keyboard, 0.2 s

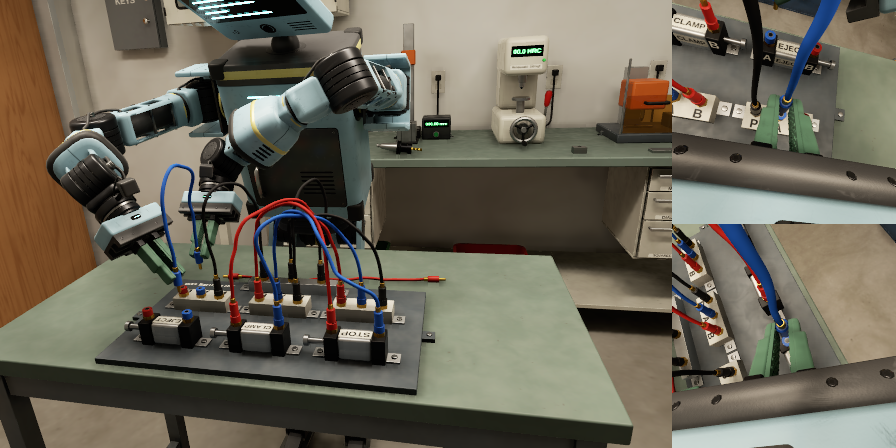R -289 330 720, 64 70 -32, -46 1 -89, 12. L -282 349 854, -16 71 -69, -97 0 22, 12. Base. Camera 478, -2 34 94, 100 6 0

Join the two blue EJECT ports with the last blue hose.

R> d2 f16 w4 x12 L> a5 f17 s2 x12
